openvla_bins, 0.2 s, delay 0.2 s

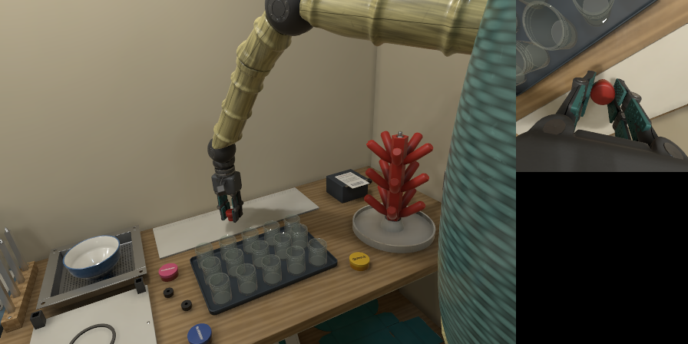R -88 137 1124, 10 90 42, -91 -9 41, 32. Camera 673, -9 -90 -42

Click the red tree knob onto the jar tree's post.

154 107 113 126 120 123 52
